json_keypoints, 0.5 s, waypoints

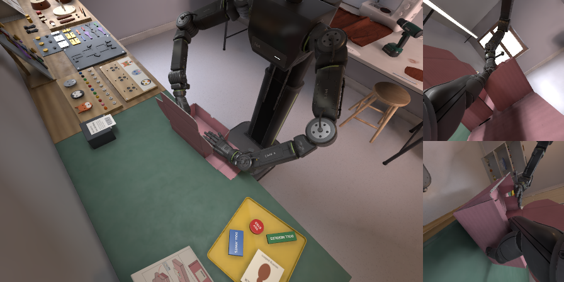R 503 -149 811, 43 2 -90, -2 100 1, 12, tips 13 32 103, 18 56 104, 4 57 104, -10 57 101, -23 58 91. L 466 90 801, -1 -57 -82, -16 81 -56, 24, tips 47 -87 63, 22 -118 85, 4 -129 86, -15 -122 82, -33 -102 72. Base. Camera 846 465 1629, -38 -42 -83, -77 63 4
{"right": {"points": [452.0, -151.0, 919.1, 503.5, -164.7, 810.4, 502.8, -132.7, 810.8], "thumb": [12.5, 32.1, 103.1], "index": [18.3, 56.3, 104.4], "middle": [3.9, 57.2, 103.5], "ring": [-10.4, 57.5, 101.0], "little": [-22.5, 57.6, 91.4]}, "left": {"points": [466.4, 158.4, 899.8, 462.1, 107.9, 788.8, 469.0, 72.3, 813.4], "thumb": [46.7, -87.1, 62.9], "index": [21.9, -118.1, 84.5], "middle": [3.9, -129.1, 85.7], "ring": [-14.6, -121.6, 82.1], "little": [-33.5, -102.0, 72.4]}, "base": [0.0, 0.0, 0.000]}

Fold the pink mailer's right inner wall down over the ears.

{"right": {"points": [449.2, -150.5, 916.7, 505.1, -158.3, 810.3, 504.5, -138.3, 810.4], "thumb": [14.4, 47.8, 97.5], "index": [17.2, 45.2, 101.4], "middle": [3.9, 51.2, 102.5], "ring": [-10.0, 54.6, 100.9], "little": [-23.1, 57.4, 92.0]}, "left": {"points": [466.1, 158.8, 899.1, 462.4, 107.8, 788.3, 468.9, 72.5, 812.9], "thumb": [47.7, -87.1, 62.9], "index": [22.0, -120.2, 81.6], "middle": [3.9, -129.3, 85.2], "ring": [-14.5, -121.3, 82.1], "little": [-33.6, -102.4, 72.0]}, "base": [0.1, -0.3, -0.001]}
